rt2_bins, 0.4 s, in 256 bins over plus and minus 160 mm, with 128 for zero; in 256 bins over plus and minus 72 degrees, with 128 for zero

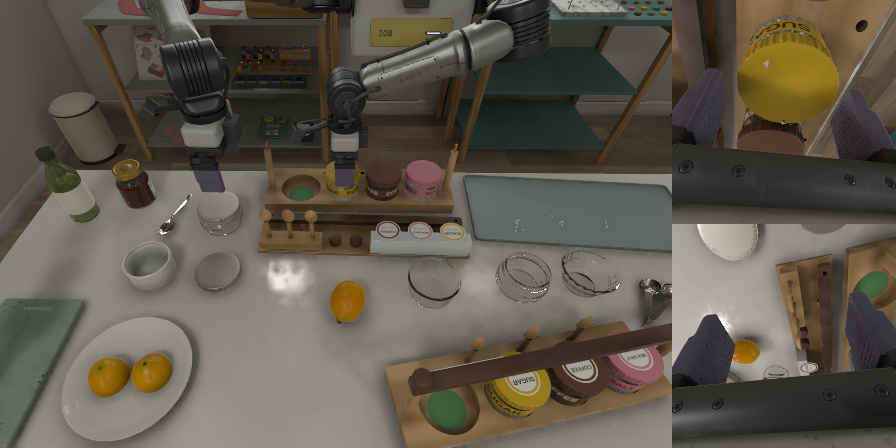R 599 -389 213, 0 0 -100, -100 5 0, 94. L 455 -171 97, 1 0 -100, -100 0 -1, 90. Base. Camera 1133 -179 646, -68 -1 -74, -1 100 -1

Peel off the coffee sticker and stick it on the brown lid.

0 128 128 128 128 128 128 0 168 157 138 128 106 126 121 128 128 128
